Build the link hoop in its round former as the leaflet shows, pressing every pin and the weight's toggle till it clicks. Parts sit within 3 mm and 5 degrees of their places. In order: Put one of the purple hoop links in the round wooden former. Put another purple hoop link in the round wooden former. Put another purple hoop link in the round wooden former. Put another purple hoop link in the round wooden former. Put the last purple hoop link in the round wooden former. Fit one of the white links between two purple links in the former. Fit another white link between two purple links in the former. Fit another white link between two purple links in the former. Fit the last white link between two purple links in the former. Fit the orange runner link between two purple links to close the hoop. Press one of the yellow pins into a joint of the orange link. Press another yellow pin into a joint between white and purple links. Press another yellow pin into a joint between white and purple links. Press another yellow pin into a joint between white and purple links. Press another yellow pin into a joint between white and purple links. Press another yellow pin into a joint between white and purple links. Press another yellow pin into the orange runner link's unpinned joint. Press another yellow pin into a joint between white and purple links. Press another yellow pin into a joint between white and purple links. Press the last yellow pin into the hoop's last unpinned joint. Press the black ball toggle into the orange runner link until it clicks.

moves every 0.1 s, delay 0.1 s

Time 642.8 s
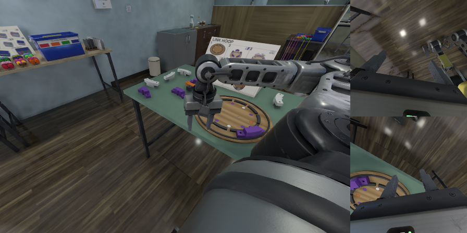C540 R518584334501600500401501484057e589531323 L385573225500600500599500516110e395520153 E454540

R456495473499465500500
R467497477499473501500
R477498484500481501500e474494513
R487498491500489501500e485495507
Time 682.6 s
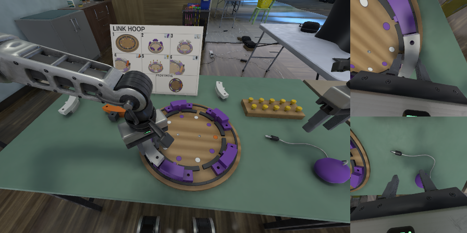C547 R599572308501600500599499512054e629525242 L480591301499600500415500447035e411515299 E502547

L501506501
L503504502
L503505501
L502506501
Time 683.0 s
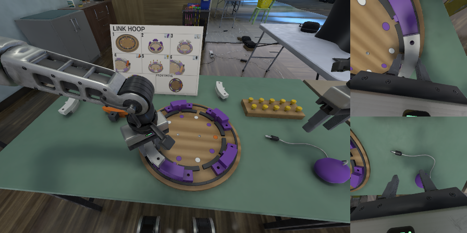C547 R599572308501600500599499512054e629525242 L480593302499600500415499447035e412516300 E502547

L500507501
L500506500
L500504500
hold
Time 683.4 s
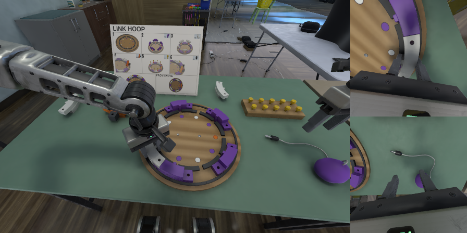C547 R599572308501600500599499512054e629525242 L481596302499600500415499447035e413518301 E502547

hold
L499502500500500500519
hold
hold
L500500500
